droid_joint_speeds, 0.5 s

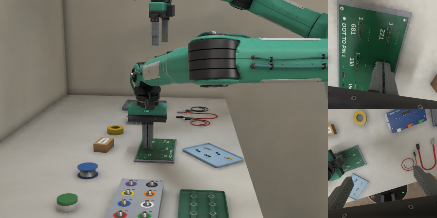R joints 114 16 -98 68 -68 97 -128, 673 -62 1111, 0 0 -100, 0 -100 0, 110. L joints 92 30 -105 85 93 -76 -25, 654 146 823, 0 0 -100, 99 17 0, 2. Torso joints 550. Camera 328 1262 1231, 23 -94 -25, -97 -24 1

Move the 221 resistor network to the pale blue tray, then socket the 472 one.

[0.00, 0.00, 0.00, 0.00, 0.00, 0.00, 0.00, 0.00, 0.04, 0.00, 0.02, 0.00, 0.03, -0.07, 0.01, 1.00, 0.000]
